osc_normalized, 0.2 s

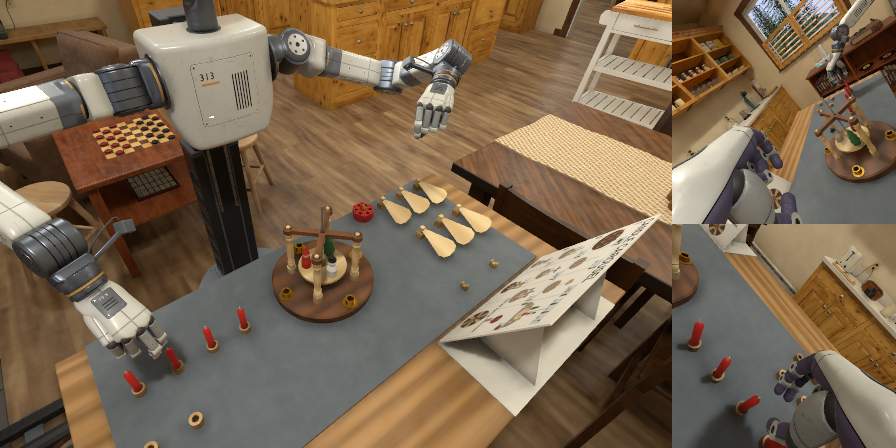R 540 -398 133, 0 1 -100, 94 34 0, 26, tips 15 26 124, 24 68 125, 7 67 125, -10 40 66, -22 39 60. L 517 295 290, 19 -36 -91, -43 81 -41, 18, tips 17 -24 107, 17 -70 108, 7 -44 74, -10 -40 66, -21 -39 59. Base. Camera 1019 -355 746, -57 46 -68, 61 79 2

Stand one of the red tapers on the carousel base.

[0.017, -0.208, -0.047, -0.014, 0.003, 0.166, 0.46, 0.000, 0.000, 0.000, 0.000, 0.000, 0.000, 0.000, 0.000, 0.000, 0.000, 0.000, 0.000, 0.000, 0.000, 0.000, 0.000, 0.000, 0.000, 0.000, 0.000, 0.000, 0.62, 0.000, 0.000, 0.000, 0.000, 0.000, 0.000, 0.000, 0.000, 0.000, 0.000, 0.000, 0.000, 0.000, 0.000, 0.000, 0.000, 0.000, 0.000]
